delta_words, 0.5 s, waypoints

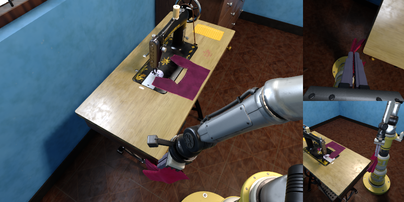R 22 631 213, -32 94 8, 24 0 97, 3. Camera 1464, -1 81 58, 100 1 0

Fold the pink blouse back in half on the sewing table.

R left 66 down 14 away 57 cw 4 open 3
